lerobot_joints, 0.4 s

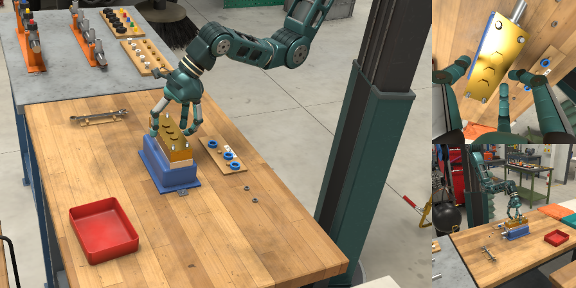R joints -32 20 93 -10 -75 -166, 494 232 124, 0 0 -100, -96 -29 0, 56, tips 0 -73 153, 15 9 153, -16 9 152. Torso joints 837. Base. Camera 582 1321 807, -14 -82 -55, -99 10 9
{"j1.pos": -31.5, "j2.pos": 20.4, "j3.pos": 92.8, "j4.pos": -9.8, "j5.pos": -74.5, "j6.pos": -166.2, "grip.pos": 38, "thumb_x.pos": 0.0, "thumb_y.pos": -73.1, "thumb_z.pos": 152.8, "index_x.pos": 15.3, "index_y.pos": 8.9, "index_z.pos": 152.8, "middle_x.pos": -15.5, "middle_y.pos": 9.0, "middle_z.pos": 152.2, "t1.pos": 837.4, "forward.pos": 0.0, "left.pos": 0.0, "turn_left.pos": 0.0}

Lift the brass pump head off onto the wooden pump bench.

{"j1.pos": -31.6, "j2.pos": 19.5, "j3.pos": 89.0, "j4.pos": -10.1, "j5.pos": -69.9, "j6.pos": -165.2, "grip.pos": 38, "thumb_x.pos": 0.0, "thumb_y.pos": -73.1, "thumb_z.pos": 152.8, "index_x.pos": 16.1, "index_y.pos": 9.5, "index_z.pos": 152.7, "middle_x.pos": -15.6, "middle_y.pos": 9.2, "middle_z.pos": 152.2, "t1.pos": 837.4, "forward.pos": -0.1, "left.pos": 0.0, "turn_left.pos": 0.0}
